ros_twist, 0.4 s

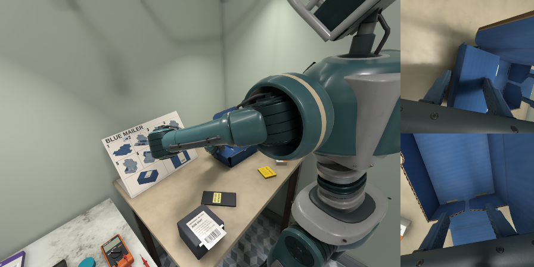R 525 -136 79, 0 -1 -100, 99 15 0, 63. L 497 87 79, 35 -42 -84, 13 -86 49, 55. Base. Camera -188 521 615, 80 -39 -46, -48 -87 -10

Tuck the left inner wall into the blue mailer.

right_twist: {linear: {x: 0.000, y: 0.000, z: 0.000}, angular: {x: 0.00, y: 0.00, z: 0.00}}
right_gripper: {position: 0.063}
left_twist: {linear: {x: 0.005, y: -0.043, z: 0.002}, angular: {x: 0.44, y: 0.07, z: 0.01}}
left_gripper: {position: 0.036}
cmd_vel: {linear: {x: 0.000, y: 0.000}, angular: {z: 0.000}}
